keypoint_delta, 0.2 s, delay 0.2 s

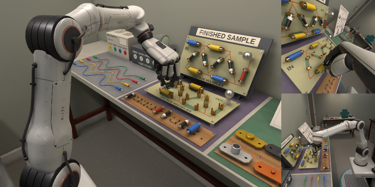R 86 415 819, 0 100 -3, 85 -1 -53, 8, tips 21 52 177, 33 82 178, 9 81 178, -14 59 85, -30 58 78. Base. Camera 483, -3 49 87, 100 5 0

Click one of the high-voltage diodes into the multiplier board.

R564513519505499497495500513t501518494i499492498m499491496r500501497l501500499 B500500500
